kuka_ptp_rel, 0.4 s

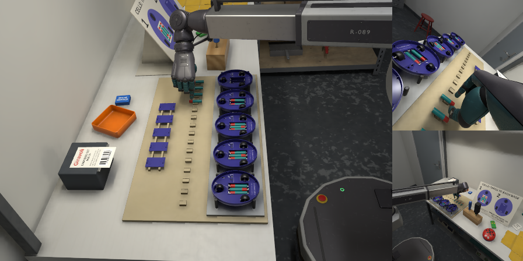R joints 20 83 248 34 -97 -110, 711 -139 54, -1 -1 -100, -1 100 -1, 8, tips 15 28 122, 15 66 123, 6 36 87, -9 31 78, -18 32 70. Torso joints 689. Base. Camera 546 790 778, 13 -71 -69, -99 -8 -10

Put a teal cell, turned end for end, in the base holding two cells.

PTP_REL {A1 0.04, A2 -0.11, A3 1.2, A4 -0.02, A5 0.07, A6 -0.10}
GRIP(8.4)
